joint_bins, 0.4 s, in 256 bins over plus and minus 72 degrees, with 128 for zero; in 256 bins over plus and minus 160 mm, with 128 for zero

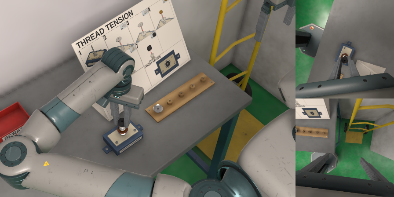R joints 108 70 -81 124 -70 107 -123, 439 -381 241, 0 0 -100, 0 -100 0, 128. L joints 88 42 -81 122 92 -97 -155, 502 182 106, 0 0 -100, 82 57 0, 24. Torso joints 615. Base. Camera -94 526 1097, 49 -37 -79, -59 -81 1

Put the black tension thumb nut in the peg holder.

128 128 128 128 128 128 128 255 128 128 128 128 128 129 177 1 127 128 128 128
